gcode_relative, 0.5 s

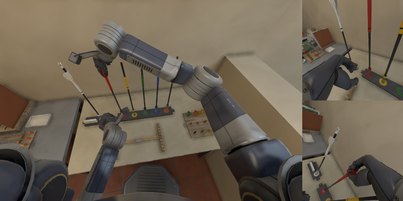R 504 228 448, 7 9 -99, 74 66 12, 0, tips 19 45 122, 27 54 125, 7 56 122, -10 43 56, -22 42 51. L 383 212 218, 46 -10 -88, -42 -90 -12, 22, tips 16 -28 125, 24 -66 125, 7 -65 126, -10 -40 66, -21 -39 60. Base. Camera 100 0 791, 59 2 -80, 4 -100 0

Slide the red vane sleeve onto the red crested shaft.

T1 G91 G1 X3.2 Y2.3 Z29.8 A0.0 B0.0 C0.0 S1.5
T1 M100 (thumb) -0.9 -28.8 13.6
T1 M100 (index) 7.5 17.8 6.5
T1 M100 (middle) 1.7 16.8 6.0
T2 G91 G1 X1.7 Y1.4 Z-1.1 A-0.1 B0.1 C0.0 S22.8
